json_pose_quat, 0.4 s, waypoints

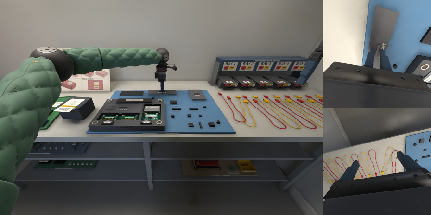R 525 -511 1104, 0 0 -100, 0 100 0, 110. L 914 -5 894, 0 0 -100, -100 0 0, 17. Head 0 33. Camera 150 -4 1255, 83 0 -56, 0 -100 0
{"right": {"position": [0.525, -0.511, 1.104], "rotation": [0.001, 0.001, -1.000, -0.001], "gripper": 0.110}, "left": {"position": [0.914, -0.005, 0.894], "rotation": [0.002, 0.707, -0.707, 0.001], "gripper": 0.017}, "head": [0.001, 0.584]}

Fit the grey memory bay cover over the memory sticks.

{"left": {"position": [0.914, -0.005, 0.884]}}
